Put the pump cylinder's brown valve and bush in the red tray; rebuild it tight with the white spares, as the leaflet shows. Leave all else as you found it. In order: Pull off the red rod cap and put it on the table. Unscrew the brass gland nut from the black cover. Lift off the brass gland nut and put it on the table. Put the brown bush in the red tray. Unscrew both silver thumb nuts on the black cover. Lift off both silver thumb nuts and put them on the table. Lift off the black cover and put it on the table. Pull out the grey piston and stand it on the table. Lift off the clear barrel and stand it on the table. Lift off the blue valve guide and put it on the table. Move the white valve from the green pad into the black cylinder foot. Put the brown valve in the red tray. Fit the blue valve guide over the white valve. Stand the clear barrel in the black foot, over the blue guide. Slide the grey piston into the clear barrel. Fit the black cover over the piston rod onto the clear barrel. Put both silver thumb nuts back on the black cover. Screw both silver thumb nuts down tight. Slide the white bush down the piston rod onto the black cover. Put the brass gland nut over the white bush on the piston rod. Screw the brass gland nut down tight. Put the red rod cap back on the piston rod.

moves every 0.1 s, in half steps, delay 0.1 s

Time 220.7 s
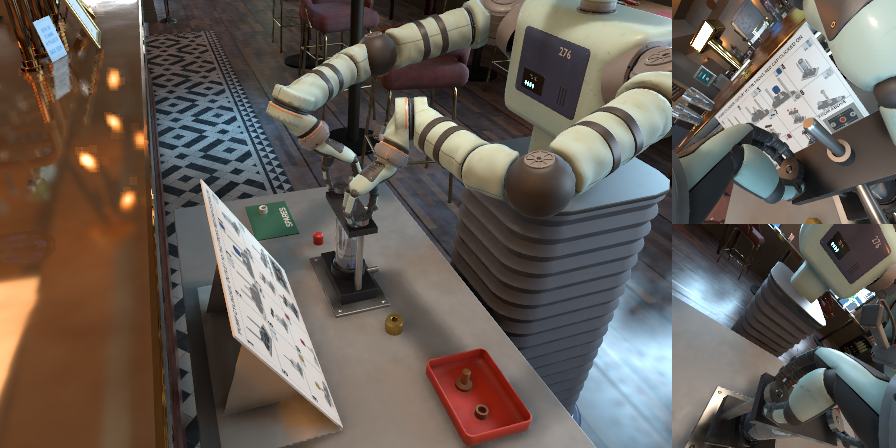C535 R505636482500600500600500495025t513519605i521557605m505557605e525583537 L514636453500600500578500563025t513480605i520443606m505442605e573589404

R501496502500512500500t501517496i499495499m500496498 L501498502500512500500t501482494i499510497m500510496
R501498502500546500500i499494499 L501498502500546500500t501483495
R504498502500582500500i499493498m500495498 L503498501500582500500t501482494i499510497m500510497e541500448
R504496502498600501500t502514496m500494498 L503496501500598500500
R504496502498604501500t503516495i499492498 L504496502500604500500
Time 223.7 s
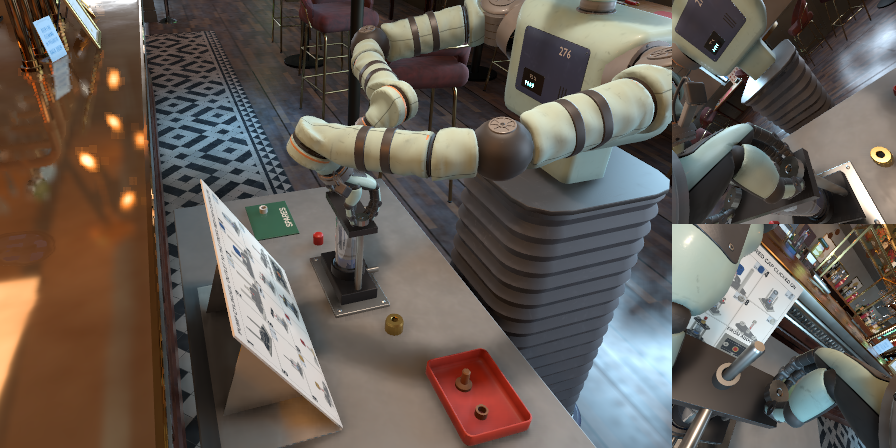C535 R505636483500600500400500507022t513522604i521557605m505557605e522584556 L514636453500600500421500439022t514479604i521444605m505444605e563584421

R502496499500496500500t500499500i500501500m500501500 L504496500500498500500t500501500i500499500m500499500
R503496501500490500500t500499500i500502500 L504496500500490500500t500501500i500499500m500499500
R503498501500454500500t500499500i500502500m500502500 L504498500500454500500t500501500i500498500m500498500
R503498501500416500500t500498500i500502500m500503500 L504498500500416500500t500502500i500498500m500498500
R503496501500400500500t500495500i500505500m500506500 L503496498500400500500t500505500i500494500m500494500
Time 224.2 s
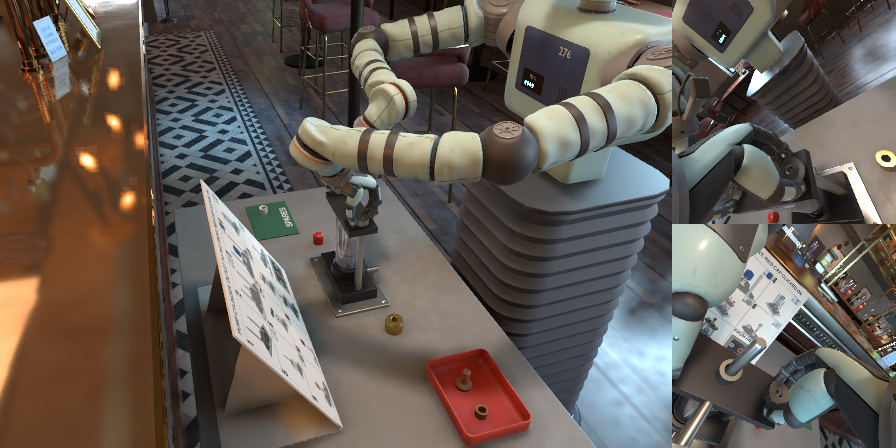C535 R505636482500600500400500490026t513519604i521559605m505558605e523585560 L514636453500600500432500426026t513481604i521442605m505442605e565585417

R503496501500396500500t500494500i500505500 L503496498501396502500t500506500i500494500m500494500e558514413
R503498501500396500500t500496500 L503498501501396502500t500504500
R502498503499396498500 L503498501503396501500t500501500
R499496503497396499500 L502496499503396501500i499499500
R498496501497398499500 L502498499501396502500
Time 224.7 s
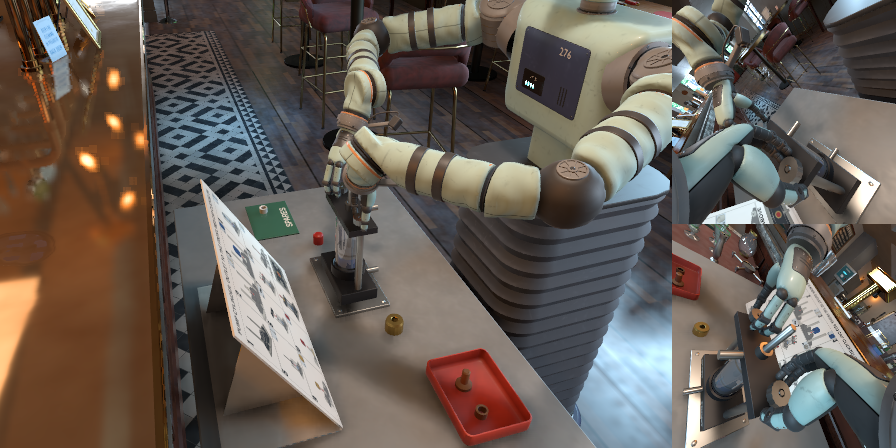C535 R505636483500600502452502412037t513514604i521564605m505564605e524584576 L515636453500600499523499403038t513486604i521436605m505436605e580587395

R498496501499398498500 L503496501502398503500
R500496500499398498500 L504496502502398503500m501500500
R503496501498396497500 L504498502501398502500
R504496500499396498500 L501496502501398502500
R503498498499396498500 L501496502501396502500
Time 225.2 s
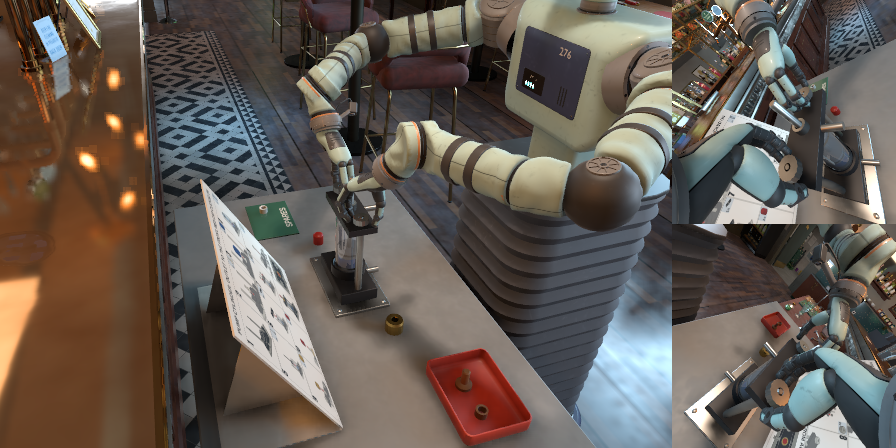C535 R505636483500600501546501411038t513514604i521564605m505564605e523586567 L515636453501600499594499465038t513486604i520435605m505436605e585583389

R503498498502396499500 L501496502498396501500
R504496500503398501500 L501496502498396501500
R503496501501404502500 L503496501497404502500
R503496501500440500500 L502494503497440502500
R505496501503478501500
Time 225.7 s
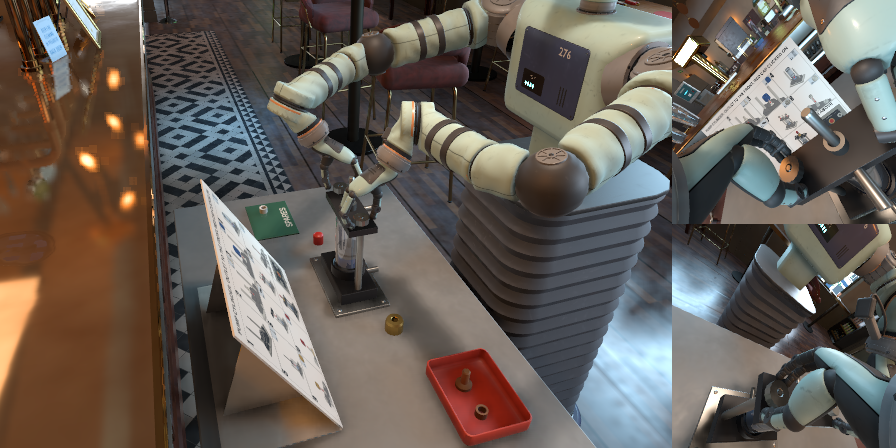C535 R505636482500600499599500487038t513514604i521564605m505564605e524584540 L515636453500600501582499557038t513486604i520435605m506436605e573585402

hold
L503496501497500499500
hold
hold
hold
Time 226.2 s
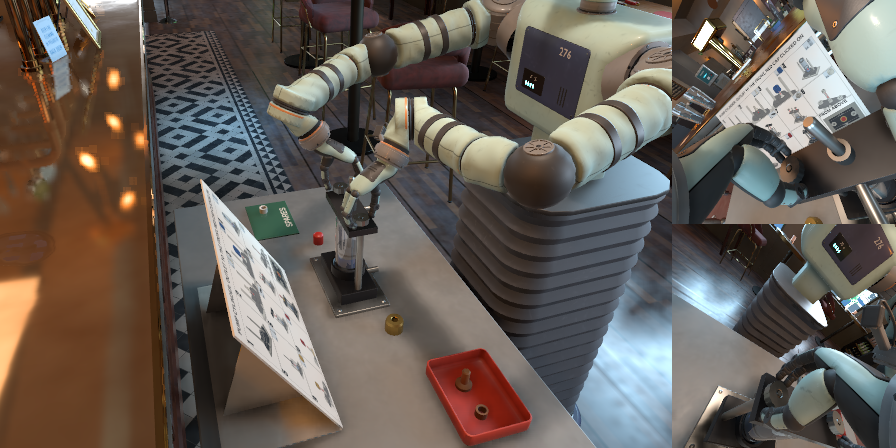C535 R505636482500600500600500497038t513514604i521564605m505564605e525583537 L515636453500600499577500564038t513486604i520435605m506436605e572585404

hold
Rt500506500i499495500m500496500 Lt500495500i500504500m500505500
R501496502500502500500
Ri500495500m500496500 Li500504500
Rt500504500i500495500m500496500 Lt499496500i500504500m500505500
Rt500504500i500495500m500496500 Lt499496500i500504500m500505500
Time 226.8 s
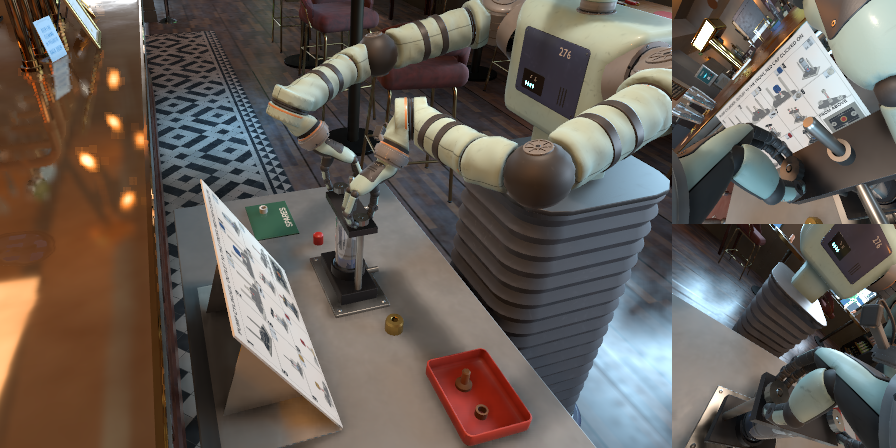C535 R505636482500600500600500496028t513519604i520559605m505560605e525583537 L515636453500600499577500564029t513482604i520439605m506440605e572585404

R504498502500502500500i500499500m500496500 L501498502500502500500t500496500i500504500
Rt500501500i500498500m500501500 Lt500499500i500499500m499500500
R503498501500502500500t500508498i499495499m500498499 L503498501500502500500t501493499i500502500m499503499
R503498501500504500500t501514496i499492498m500495498 L504498502500504500500t501485496i499505498m499507497
R503498501498512501500 L503498501500512500500t502481494i499509498m500509497
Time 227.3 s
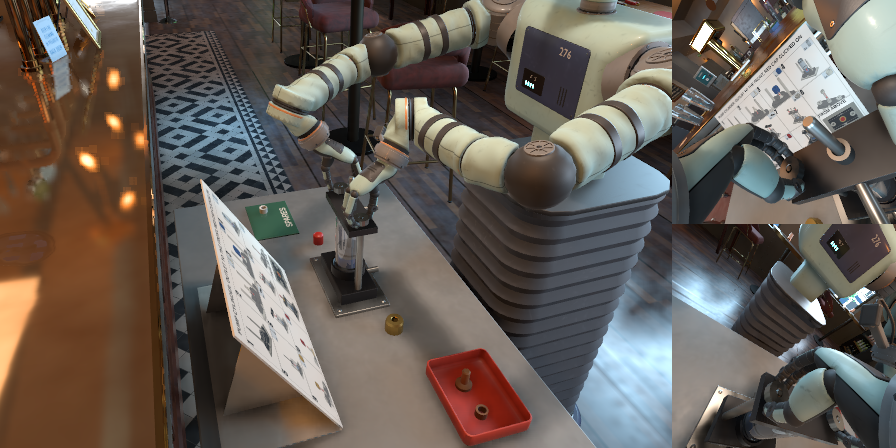C535 R505636482500600501600500494024t513521605i520557606m505558605e525583537 L515636453500600499578500563025t513479605i520442605m505443605e572585404

R503496501498546501500t501514497i499492498m500494499 L503498501502546499500m500509497
R503496501500582500500e489510583 L503498501502582499500t501482494i499509498m500509497
R503498501500598500500t502516496i498491498m500494498 L503498501500600500500m500510497
R502498503497602499500t502518494i498490497m500493497 L503498501501604502500
R501498502497604499500t503520494 L503498501501604502500
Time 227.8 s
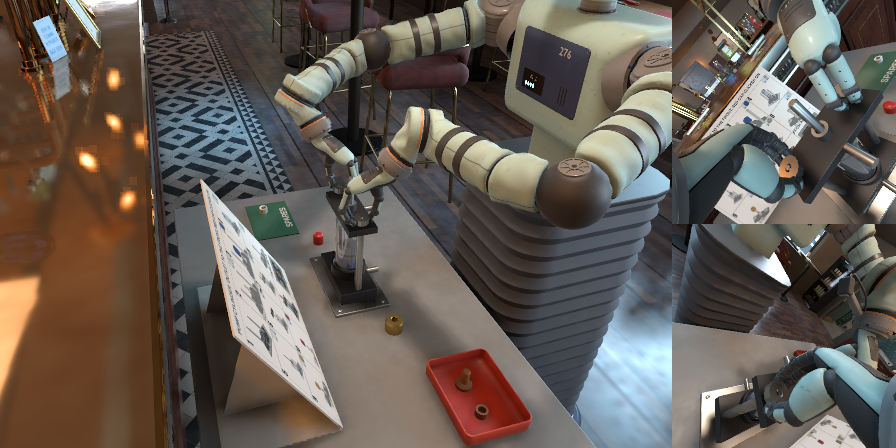C535 R505636482499600501577501436022t512521605i520556605m505557605e523585553 L515636453501600499600499504022t513477604i520442605m505443605e580586395

R501498502497604499500t503519494 L503498501502604499500
R501496502498602501500 L503498501502602499500
R501496502498602501500m499493498 L503498501503602501500
R503498501497602499500 L503498501503602501500
R504498502499602498500 L501498502502602499500
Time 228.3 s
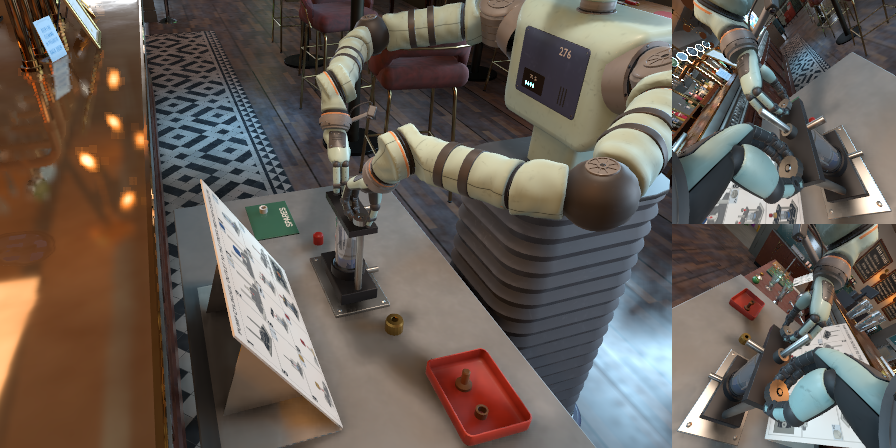C535 R505636483500600501489501401022t514522604i520557605m505557605e524582575 L515636453500600499559499419022t513477604i520442605m505443605e585583389

R503498501500602500500 L501498502500604500500
R502496499499602503500 L504498502500604500500t500483495
R503496501499602503500 L504498502500602500500
R502498499500604500500 L504498502500602500500
R502498499501604502500e491498417 L504498502498602501500
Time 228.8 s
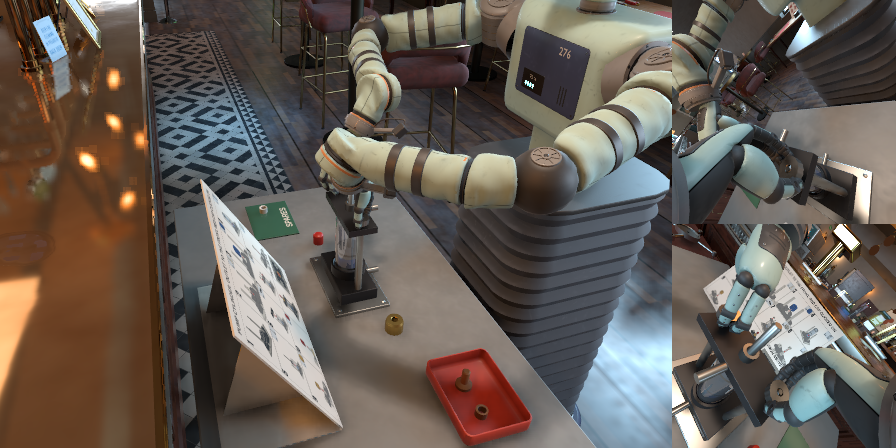C535 R505636483501600499412501453022t513522604i520557605m505557605e523582570 L514636453500600501466501406022t512478604i520443605m505444605e573587403

R500496500503596501500 L504496502496596500500
R500496500504560502500 L503496501496560500500
L503498501497520499500
hold
L503496501498500501500
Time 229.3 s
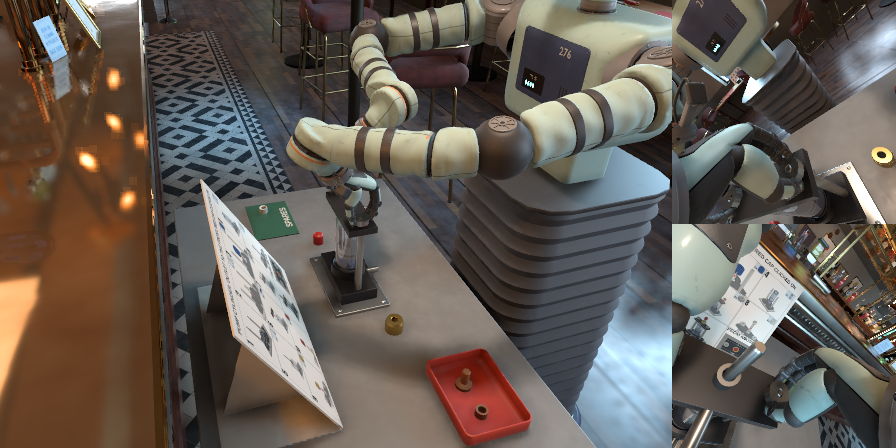C535 R505636482500600499400500507022t513522604i520556605m505556605e522581555 L514636453500600501421501438022t512479604i520444605m505444605e563583421

Rt502517495
Rt502519494
Rt502514496i499492498m500495498 Lt501486496i499506498m500507497
R501496502500500500500t501505499i500497499m500498499 Lt500495499i500502499m500502499
Rt500499500i500501500m500501500 L504498500500498500500t500501500i500499500m500499500
R503496501500498500500t500499500i500502500 Lt500501500i500499500m500499500
R503496501500488500500t500499500i500502500m500502500 L503496501498490501500t500502500i500498500m500498500
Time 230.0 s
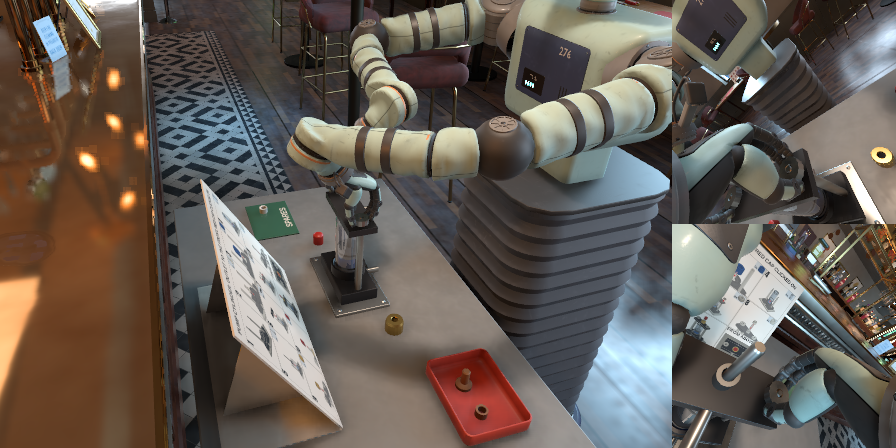C535 R505636482500600500400500506025t513520605i520557605m504557605e522581555 L514636453500600501422501438025t512480604i520442605m505443605e563583421

R503498501500454500500t500498500i500503500m500503500 L503498501498454501500t500502500i500497500m500498500
R503498501500416500500t500495500i500505500m500506500 L504498500500416500500t500505500i500494500m500493500
R503498501500400500500t500494500i500506500m500506500 L504496500502400499500t501505500i500494500e551514410
R504498502500396500500t500496500m501504500 L503496498501396502500i500497500
R504496502499396498500 L502496499501396502500
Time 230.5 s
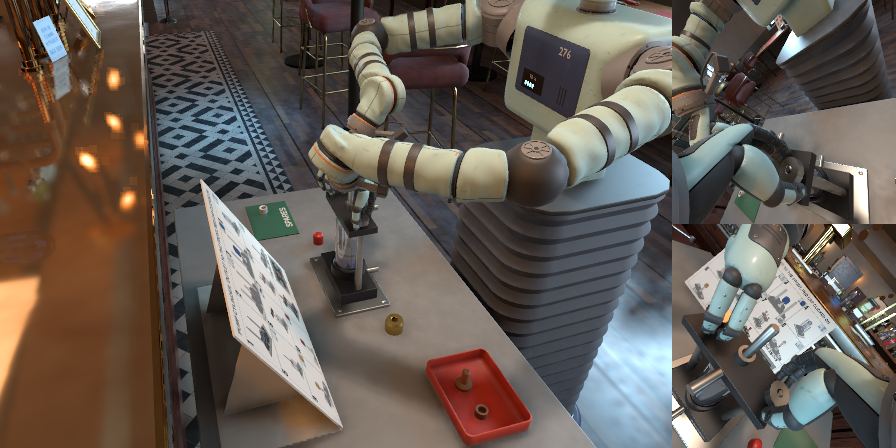C535 R505636482500600501416501446036t513514605i520563605m504564605e523583567 L514636453500600499474499403037t512485604i520436605m505436605e571586406

R503496501499396498500 L502496499503396501500
R500496500497396499500 L502498499503396501500
R498496501497396499500 L503498501501396502500
R498496501497398499500 L504496502501398502500
R500496500497398499500 L504496502503398501500
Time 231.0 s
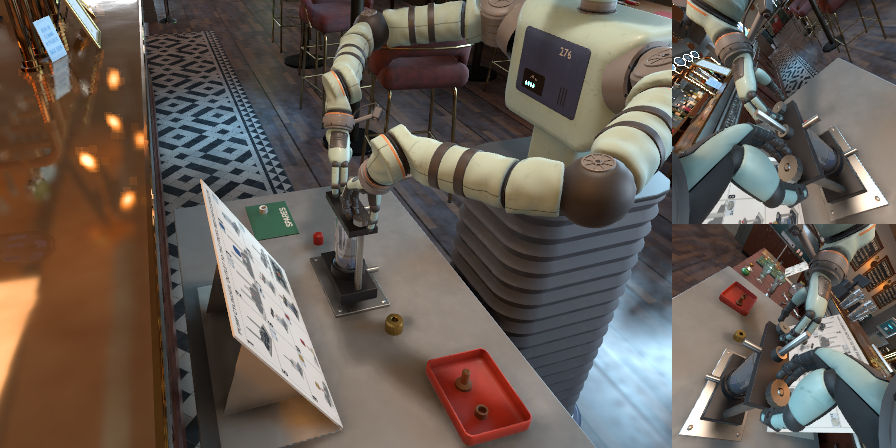C535 R505636483499600502499502400038t513514605i520565605m505564605e523580575 L515636453501600498566498425038t513486604i520436605m505435605e584582390

R502496499499396498500 L504496502501398502500
R503496498499396498500 L501496502499396503500
R503496498499396498500 L501496502499396503500i500499500
R504496500502396499500 L501494502499396503500
R504496500502398499500 L501496502498396501500
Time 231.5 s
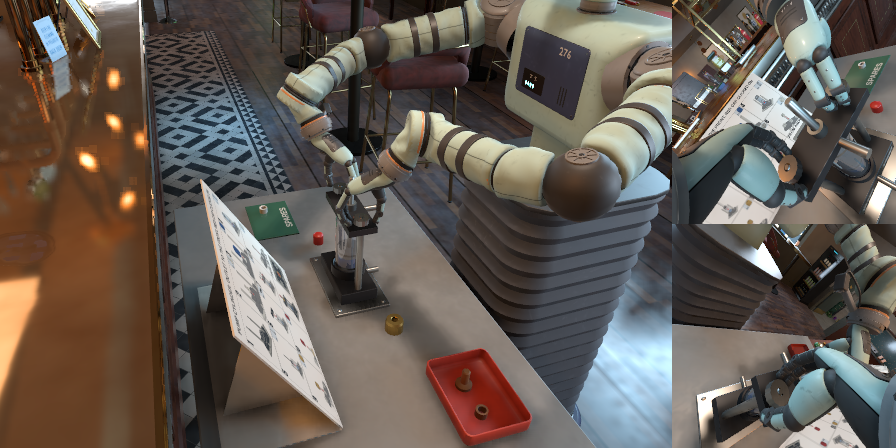C535 R505636483500600500583500444038t513514605i520565605m505564605e522585557 L515636453501600501599499513038t513486604i520436605m505435605e581582393

R504496500501404502500 L501496502497404502500
R504496500501440502500 L501494502497440502500
R503496501503478501500
hold
hold
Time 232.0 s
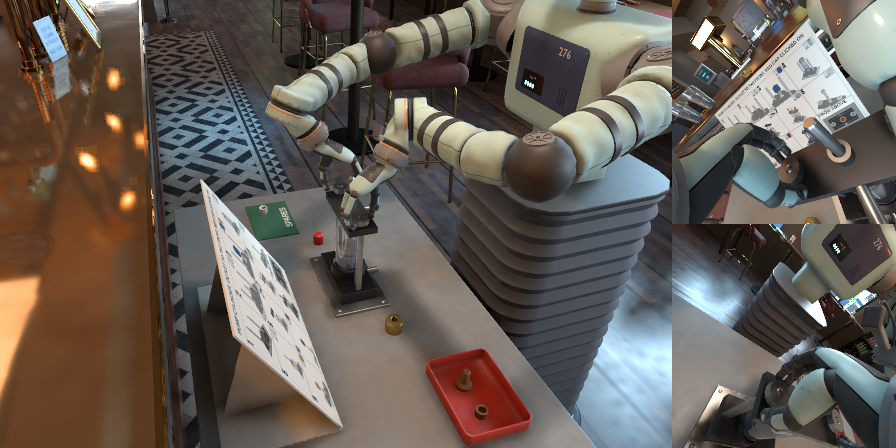C535 R505636482500600500600500497038t513514605i520565605m505564605e525583537 L514636453500600500577500564039t513486604i520435605m505435605e571582404

Rt500504500i500497500m500498500 L503498501t500497500i500502500m501503500
R505498501t500506500i500495500m500496500 Lt500495500i500504500m501505500
R505498501500502500500t500506500m500496500 Lt500495500m500505500
Rt500505500i500495500m500496500 Lt500495500i500504500m500505500
Rt500504500i500495500m500496500 Lt500496500i500504501m500506500
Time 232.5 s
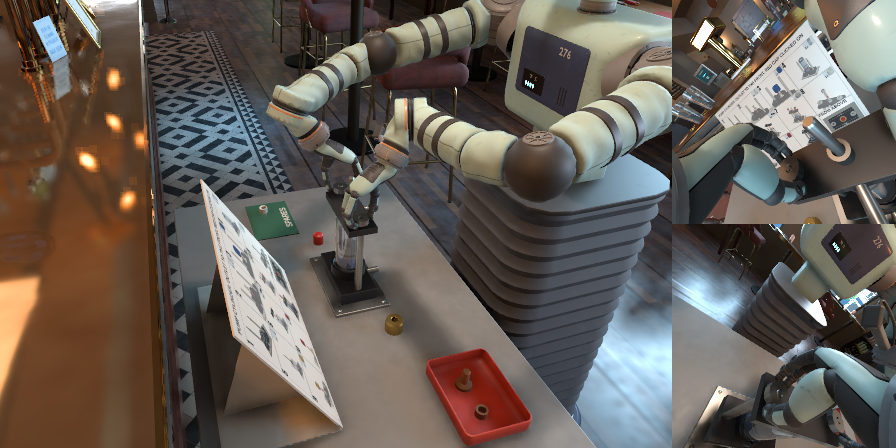C535 R505636482500600500600500496029t513519605i520560605m505561605e525583537 L514636453500600500577500564030t513482604i520439605m505440605e571582404

R503496501500502500500t500499500i500495500m500496500 L504496502500502500500t500496500m500505500
Ri499495500m500496500 Lt500501500i500504500m500501500
R504496502500502500500t500501500i499499500m500501500 L503498501500502500500i500504500
R502498503500504500500t501509498i499496499m500498499 L501498502500504500500t500493499i500505499m500505498
R501498502500512500500t501517496i499493498m500495498 L502498503500512500500t501485497i499508498m500509497
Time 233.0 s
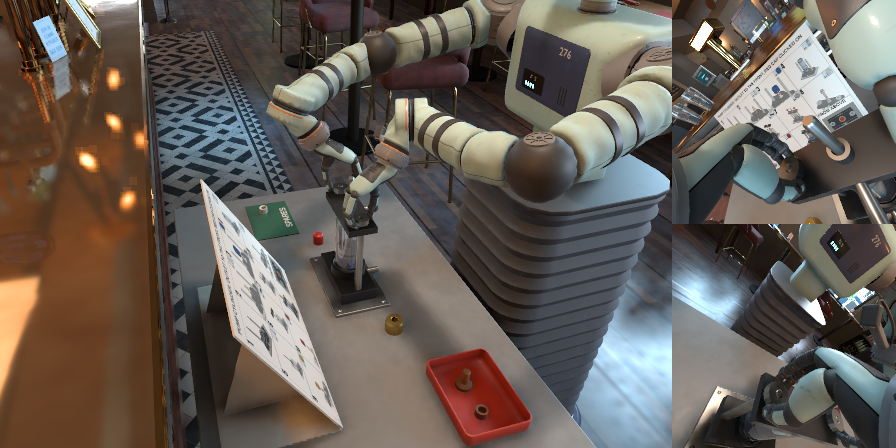C535 R505636482500600500600500494026t513519605i520557606m505558605e525583538 L515636453500600500578500563026t513481605i520442606m505442606e571582404

R503498501501546502500t502520494i499490497m500491497e495518542 L504498502500546500500t502480494i498510497m499511496
R504496502501582502500i498489497 L504498502500582500500t501487497i499507498m500508497
R504496502498598501500 L504496502500600500500t501486496i499508498m500509497
R504496502497602499500 L503496501500604500500t501484495i499509497
R501496502497604499500 L504498502501604502500t501482494m500510496
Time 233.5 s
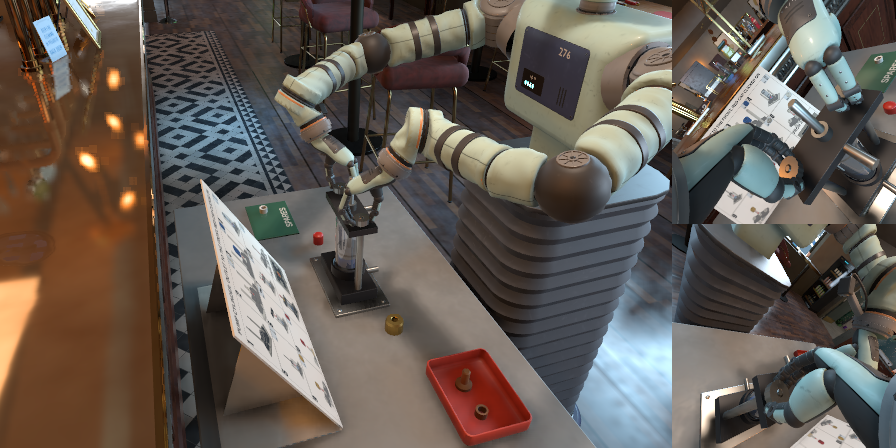C535 R505636482499600501577501436022t512521604i520556605m506556605e523587554 L514636453501600499600499504022t513478604i520443606m505443605e579584394

R501496502498604501500 L505498501503604501500
R502496503498602501500 L504498500502602499500
R502496503497602499500 L503496501503602501500t503484495i498510497m499512495
R504498502497602499500 L503496501503602501500
R504498502498602501500 L503496501502602499500
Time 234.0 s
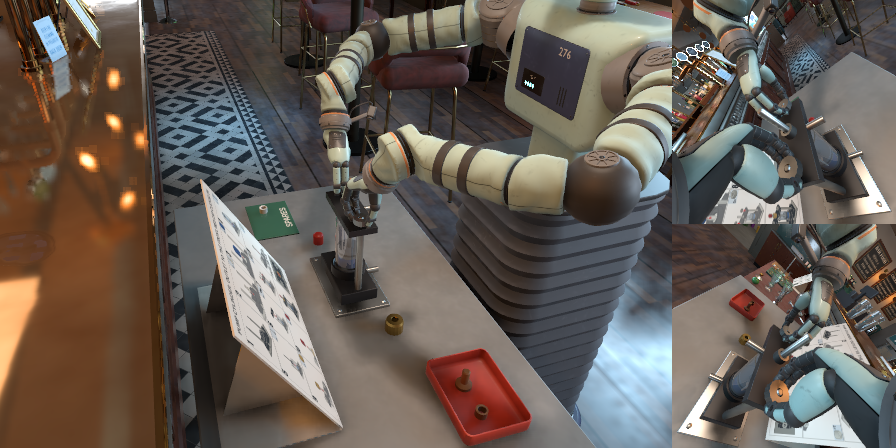C535 R505636482501600501489501401022t512522604i520556606m506557605e524585575 L515636453500600499559499419022t513478604i520443605m505443605e584581389

R503496501500602500500 L503496501500602500500
R503496501500602500500 L503496501501604502500
R503498501501604502500 L504496502500604500500t501483495m501510497
R503498501501604502500 L504496502500602500500
R503496501501602502500 L504496502500602500500
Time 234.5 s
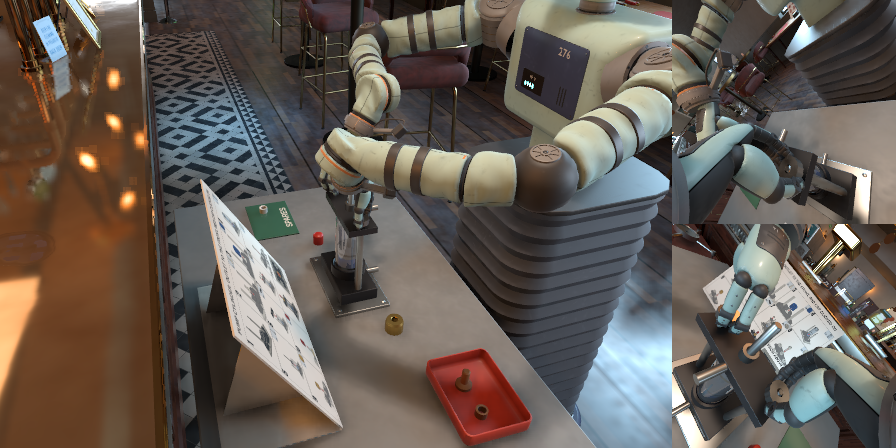C535 R505636482502600499412501453022t512522604i520556606m506557605e524586571 L514636453500600501465501406022t513479604i519444605m505444605e573585403

R503496501504596502500e492490416 L503496501498594501500
R503496501504560502500 L503496501496558500500e473496569
L504496500496520500500
Rt503515496i499490497m499493498
Rt503512497i499491497m499494498 Lt499488497i500506499m500507498
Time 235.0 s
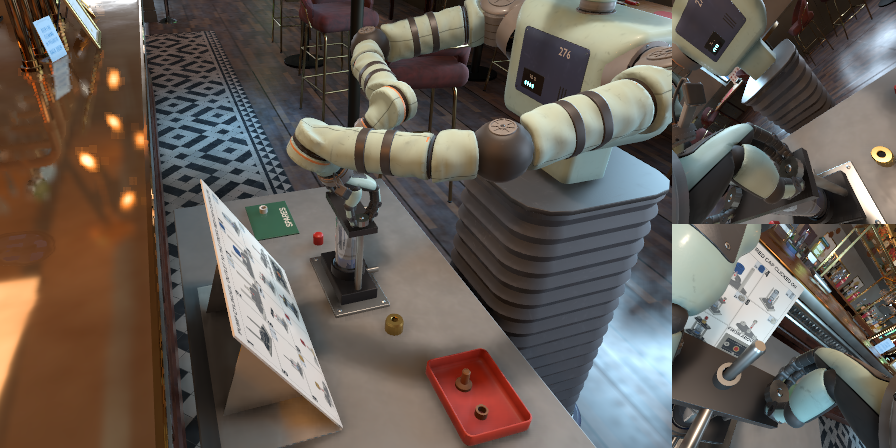C535 R505636482500600499400501507022t512522604i520556606m506557605e522585556 L514636453500600501421501438022t514479604i520444605m505444605e563584421

Rt502510498i499494498m500496499 Lt499490498i500505499m500506498
Rt500504500i499498500m500499500 Lt500496499i500502499m500502499
Rt499500500i499501500m501501500 L504496500500498500500t501500500i499500500m500500499
R503496501500498500500t499499500i499501500m500502500 L503496501500496500500t501501500i499499500m500499500
R503498501500488500500i500502500m500502500 L503496501500490500500t501501500i499498500m500498500
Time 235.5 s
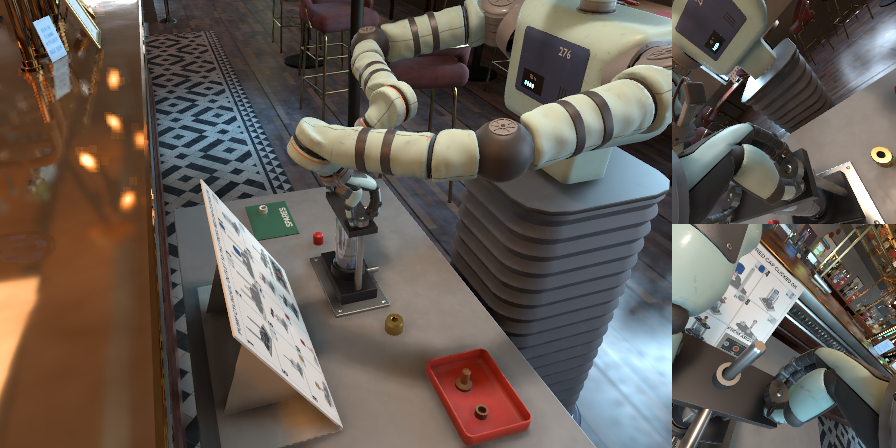C535 R505636482500600500400500506025t512520605i521558606m506558605e522585556 L514636453500600501422500438025t513480604i520443605m505443605e563584421

R503498501500454500500t500498500i500502500m500502500 L504496500500454500500t500502500i500497500m500498500
R503498501500418500500t500495500i500507500m500506500 L504498500500416500500t500505500i500494500m500493500
R503496501500400500500t500494500m500506500 L504498500500400500500t500506500i500494500
R503496501498396501500t500496500m500504500 L504496500501398502500t499504500i500496500
R503496501498396501500i500501500 L503496501501396502500e559506423
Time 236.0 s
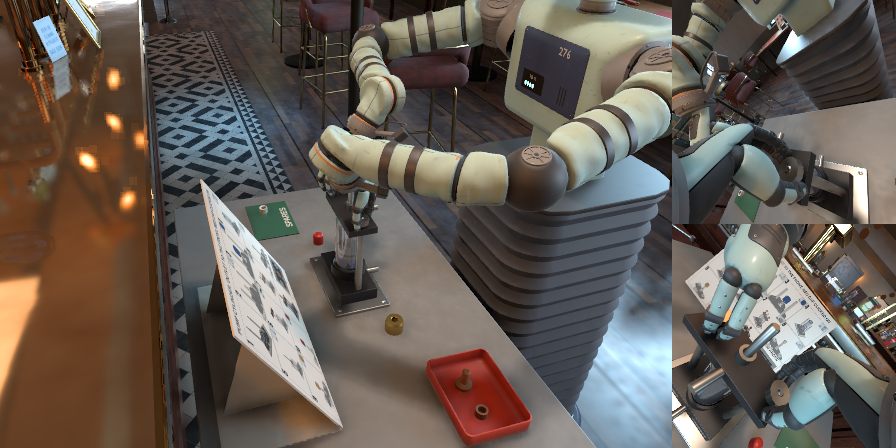C535 R505636482501600501416501446037t512515605i520564606m505564605e523586568 L515636453500600499474499403037t513486604i520436605m505436606e571588407

R502496503500396500500 L502498499503396501500
R499496503497396499500 L502498499503396501500
R498496501496398498500 L503496501501396502500
R497496499499398498500 L504496502501398502500
R500496500499396498500 L504496502502398503500
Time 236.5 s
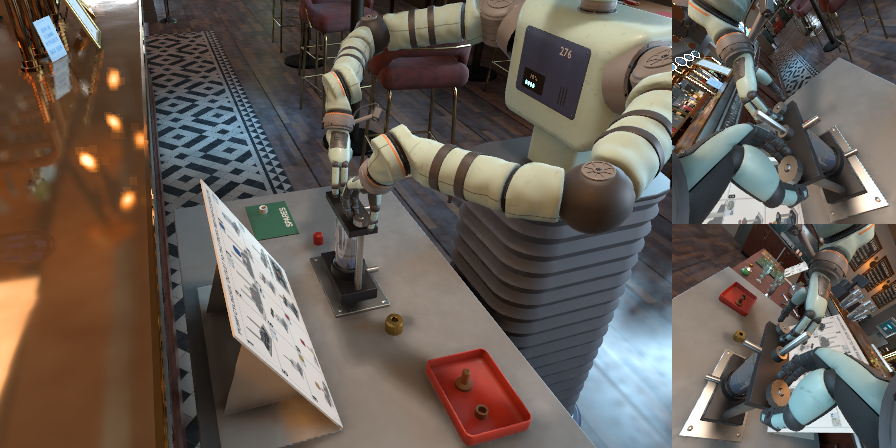C535 R505636483500600502498502400038t512514605i520565606m505565605e524583576 L515636453501600498567498425039t513487604i520435605m505435606e584585390

R503496501499396498500 L503498501501398502500
R503496498499396498500 L501498502501398502500
R503496498499398498500 L501496502499396503500
R504496500500398500500 L501496502499396503500
R503496501501396502500 L501496502498396501500
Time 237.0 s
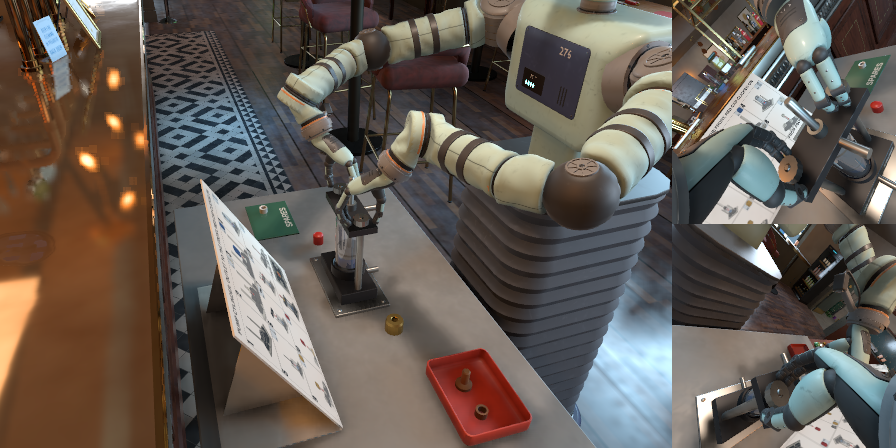C535 R505636482500600500582500443038t512514605i520565606m505565605e523586557 L515636453501600501599499513039t513487604i520435605m505435606e581585393

R503496501503404501500 L504496502497404499500
R503496501503440501500 L504496502496440500500
hold
L502496503498496501500
L503496501
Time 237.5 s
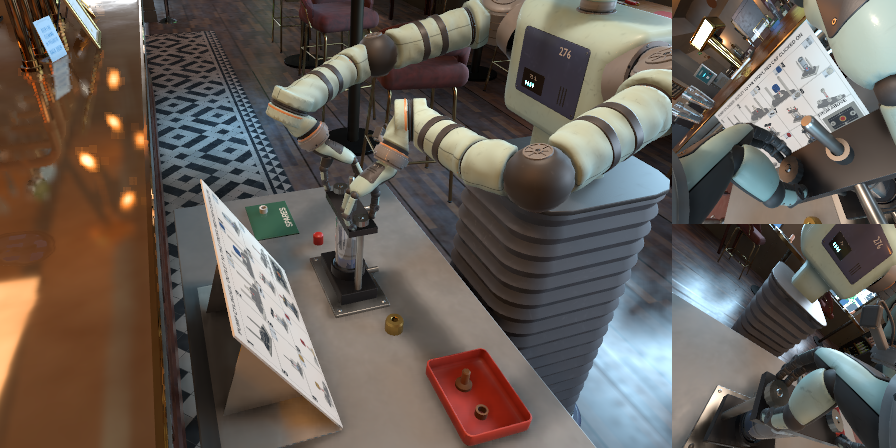C535 R505636482500600500600500496038t512514605i520565606m505565605e525583537 L515636453500600500577500564039t513487604i520435605m505435606e572586404

hold
Rt500504500i500496500m500497500 Lt500497500i500503500m500504500
Rt500506500i500494500m500495500 Lt500494500i500505500m500506500
Ri500494500m500495500 L501498502499502498500
Rt500506500i500493500m500495500 Lt500495500i500505500m500506500
Rt500505500i500493500m500495500 L503496501t500496500i500505500m500506500
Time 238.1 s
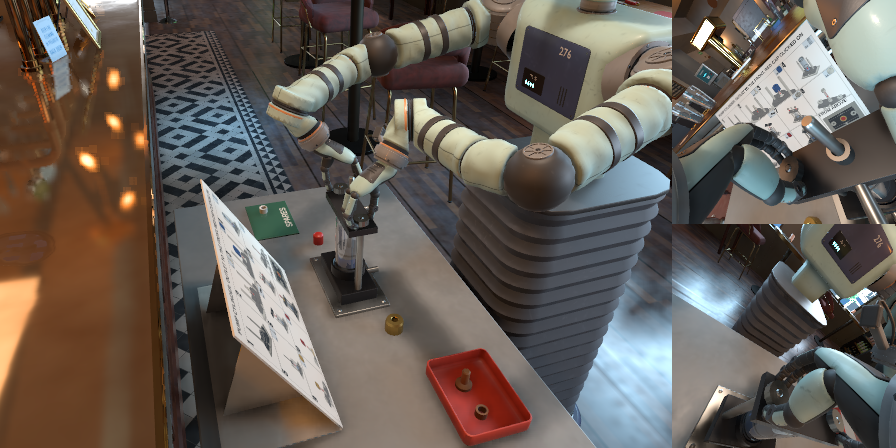C535 R505636482500600500600500496029t512519605i520560606m505561605e525583537 L514636453500600500577500564030t513482605i520439605m505440606e572586405

Rt501500500i500498500m500495500 Lt500496500i500505500m500506500
Rt501502499i499497499m500499500 L503496501501502502500t500499500i500501500m500502499
R504498502500502500500t501510498i499494498m500497499 Lt500492498i500503499m500504498
Rt501517495i498490497m500494497 L503498501500502500500t501485496i499506498m500507496
R503498501500504500500t502521494i498489497m499492497 L501496502500504500500t501481494i499509497m500510496
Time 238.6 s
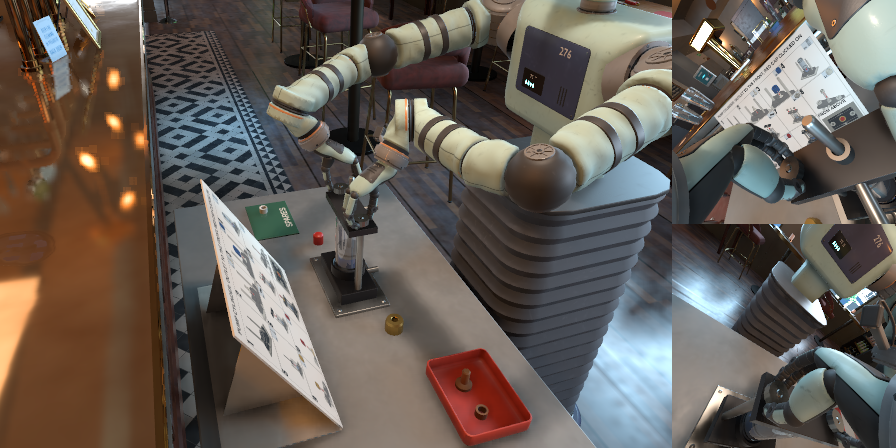C535 R505636482500600500600500495024t513520605i520557606m505557605e525583537 L514636453500600500578500563025t513480605i520442606m505443606e572586404

R503496501500512500500 L501496502500512500500
R503496501500546500500i498489497 L503496501500546500500t501481495i499509498m500510497
R503498501500582500500m500492497 L503496501500582500500t501481494
R503496501498598501500e491514603 L504496502500598500500
R503496501498602501500 L504496502500604500500
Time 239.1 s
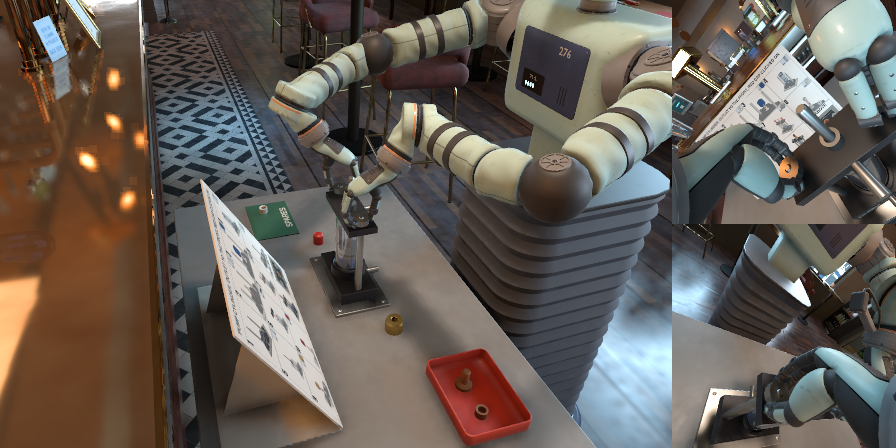C535 R505636482500600501592501461022t512521604i520556606m505556605e523585547 L514636453501600500594499533022t513479604i520443605m506444606e577587398

R501498502497604499500 L503498501503604501500
R501496502497604499500 L503498501503604501500
R502496503498602501500 L503496501503604501500
R502498503498602501500 L503496501502602499500t503483495i498510497m499512495
R503498501497602499500 L503498501502602499500
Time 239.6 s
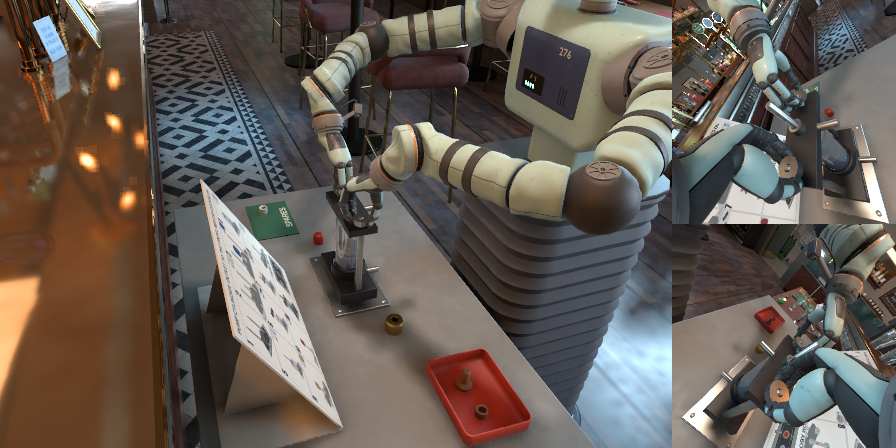C535 R505636482500600501519501402022t512522604i520556606m505556605e524584572 L514636453500600499580499439022t512478604i520443605m506443606e586584389

R504498502499602498500 L503498501502602499500
R504498502500602500500 L503496501502602499500
R503498501499602503500 L503496501501602502500
R503496501499604503500 L504496502501604502500
R503498501501604502500 L505496501500602500500
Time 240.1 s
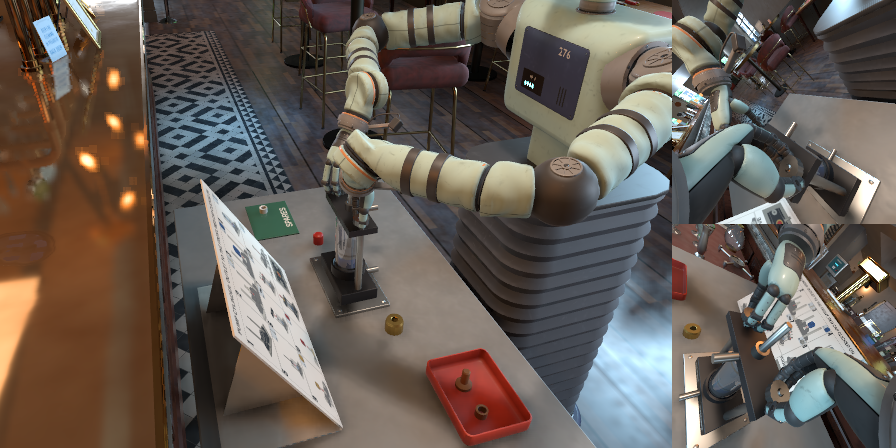C535 R505637482501600500429501429022t512522604i520557606m505557605e523582573 L514636453500600500495500400022t514478604i520443605m504444605e576587399

R503498501503604501500e491498417 L504496500498602501500t500482494m501510496
R503496501503596501500 L503496501498596501500
R503496501504558502500 L504496500497560499500
R503496501504520502500 L504496500496520500500
hold
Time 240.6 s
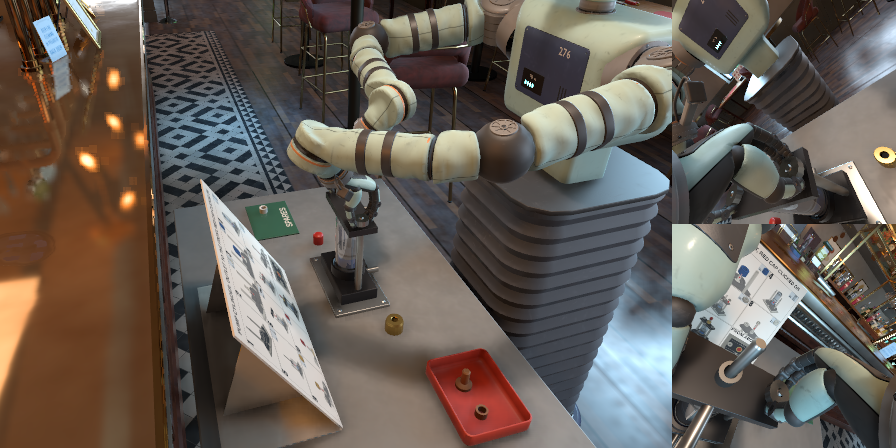C535 R505637482501600499400501505022t512522604i520557606m505557605e522582556 L514637453500600502422502438022t513479604i520443605m506444605e563584421

hold
Rt501514496i499491498m500494498 Lt500486496i499507498m499507497
R503496501500498500500t500505499i500497499m500498499 L504496500498496501500t500495499i500502499m500503499
R503496501500496500500t500499500i500501500m500501500 Lt500501500i500499500m500499500
R503496501500490500500t500499500m500501500 L504496500500488500500t500501500i500499500
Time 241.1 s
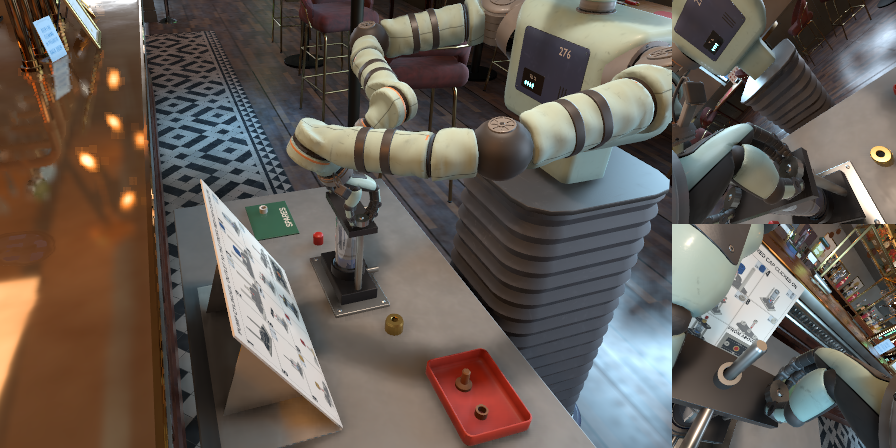C535 R505636482501600500400501506023t512522604i521557606m505557605e522582555 L514636453500600500422500438023t513479604i520443605m505444605e563584421

R503498501500454500500t500498500i499502500m500502500 L504496500500454500500t500502500i500498500m500498500
R503498501500416500500t500498500i500502500m500502500 L504496500500416500500i500497500m500498500
R503496501500400500500t500495500i500507500m500506500 L503498498500400500500t501505500i500494500m500493500e551514410
R503496501498396501500t500494500m500506500e508492569 L502498499501398502500t500506500
R501498502498396501500t500496500m500504500 L503498501503396501500t500504500
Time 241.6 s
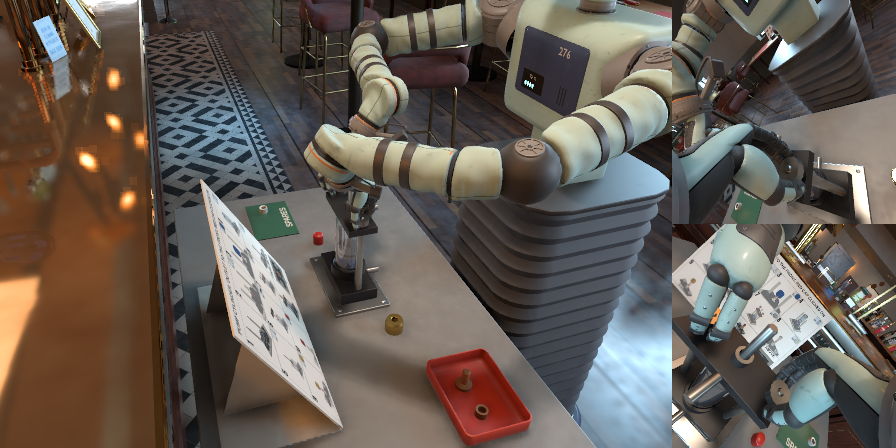C535 R505637482501600501411501455030t512518605i520561606m505561605e523584567 L514636453500600499464499407031t513483604i520439605m505440606e571586406

R501496502497396499500i500501499 L503496501503394501500
R501496502497396499500 L502498499501396502500
R498496501497398499500 L502496499501398502500
R498496501499398498500 L503496501503398501500
R500496500499396498500 L505496504503398501500
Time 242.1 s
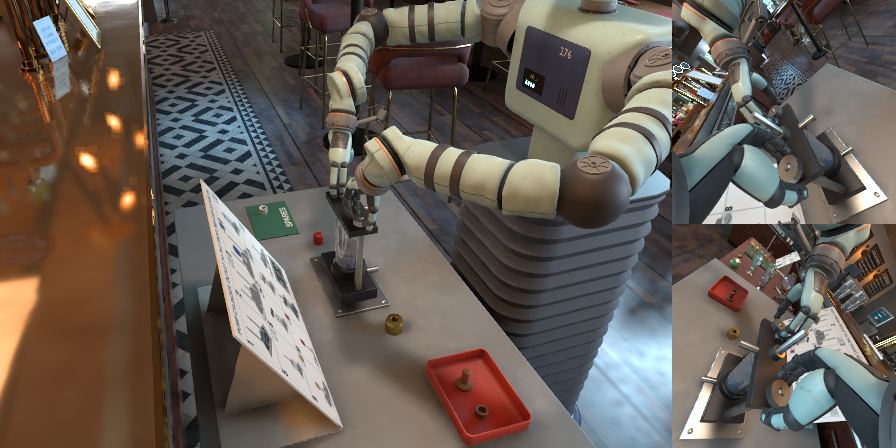C535 R505637483500600501489501401038t512514605i520565605m505565605e523579575 L514637452501600498558498419039t513487604i520436605m505435606e584582390

R502496499499396498500m501500500 L505498504501398502500
R503496498499396498500 L501496502499396503500
R503496498499396498500 L501496502499396503500
R504496500500396500500 L501496502499396503500
R504496500500396500500 L501496502498396501500
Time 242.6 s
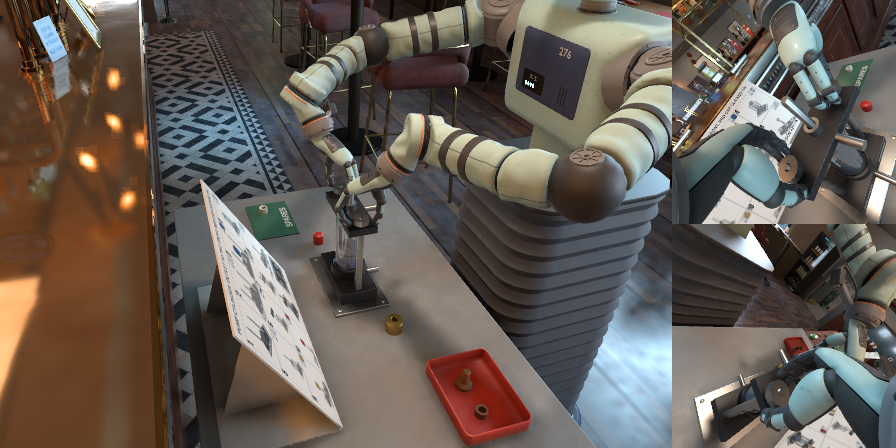C535 R505637483500600500577500436038t512514605i520565605m506565605e522585557 L515637453501600500600499503039t513487604i520436605m505435606e581582393

R504496500502404499500e517494388 L501496502497402502500
R504496500503440501500 L502494503497440502500
hold
R503496501501496502500
L503498501497500499500
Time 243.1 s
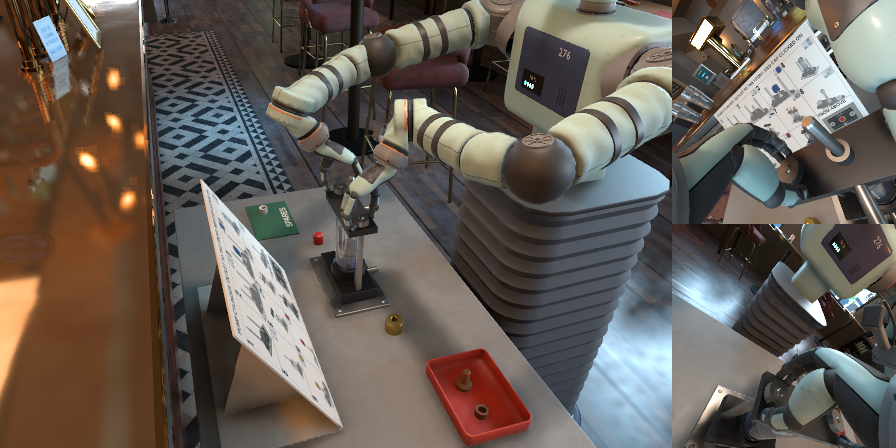C535 R505636482500600500600500496038t512514605i520565605m506565605e525584537 L514636453500600500577500564039t513487604i520436605m505435606e571582404

hold
Rt501503500i500498500m500497500 Lt500497500i500502500m500504499
R504498502t501505500i500496500m500495500 Lt500495500i500505500m500506499
Rt500505500i500496500 Lt500495500
Rt500505500i500496500m500495500 Lt500496500i500504500m500505500
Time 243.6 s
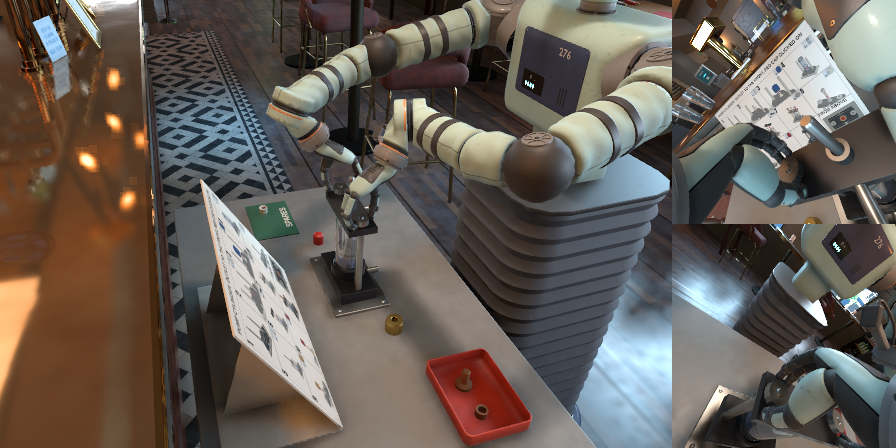C535 R505637482500600500600500496034t513516605i520563605m506562605e525584537 L514636453500600499577500564034t513484604i520437605m505438605e571582404

R504496502500502500500t500505500i500496500m500495500 Lt500496500i500504500m500504500
Ri500496500m500495500 Lt500496500i500504500m500504500
Rt500499500i500496500m499500500 L503496501500502500500t500499500i500504500m500499500
R503496501500502500500i500496501 Lt500497500i500501500m500501500
Rt500505499i499500500m500498499 L503498501500502500500t500490498i499504499m500505499
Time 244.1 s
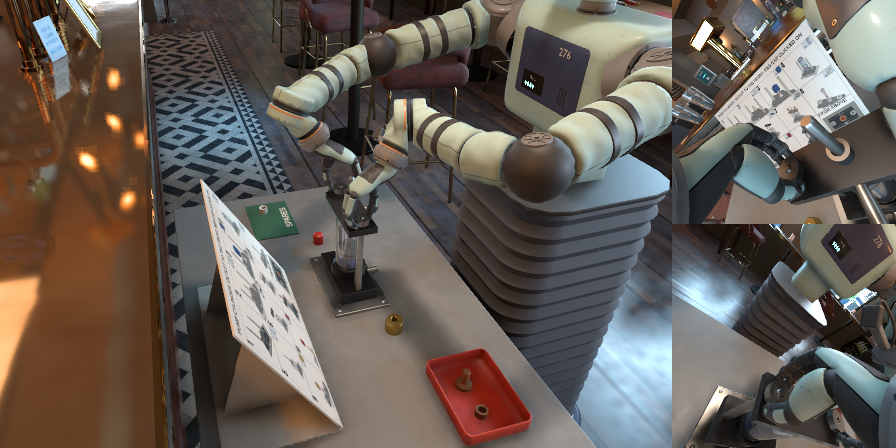C535 R505636482500600500600500496025t513519605i520557605m506558606e525584537 L514636453500600499577500563026t513481605i520443605m505443605e571582404

R503498501500504500500t501512497i499497499m500494498 L503498501500504500500t501486497i499506499m500507498
R503498501500512500500t501513497i499496498m500493498 L503496501500512500500
R503498501500546500500t501514497i499494498 L503498501500546500500t500486496i499508498m500507497
R504496502500582500500m500493498 L503498501502582499500m500507498
R504496502498600501500t501516496i499493498m500493498 L503496501502600499500t500485496
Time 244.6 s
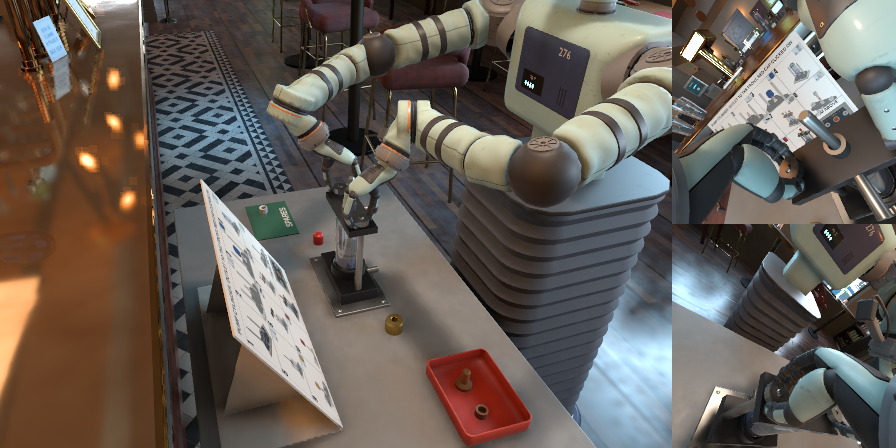C535 R505637482500600501598500478023t513521604i520557605m505556605e524585542 L514637453501600499587500549023t513479605i520443606m505444605e574583401

R503498501498602501500t502518495i499493498m500492497 L503496501501604502500t501484495i499509497m499508497
R501496502498602501500t503520494i499492498m500491497 L504498502501604502500t501482495m499509497e538484459
R501496502497604499500 L504498500502604499500t501481494i499510497m500510496
R502498503497604499500m499491497 L503498501503602501500
R504498502497602499500t502519494 L503498501503602501500t502483495
